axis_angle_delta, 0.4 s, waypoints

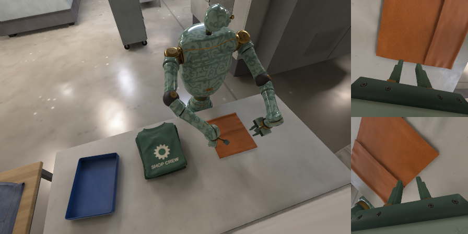R 528 -125 876, -14 31 -94, 76 -58 -31, 35. L 546 142 874, -25 -17 -95, -97 -1 26, 32. Base. Camera 971 -475 1853, -60 13 -79, 31 95 -7

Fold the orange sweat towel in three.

right position: 2.5 0.8 0.1; rotation: -0.37 -0.33 0.87 16.1
left position: 2.2 -0.6 0.2; rotation: 0.49 -0.85 -0.20 7.4; gripper: 3.5
base: 0.0 0.0 0.0
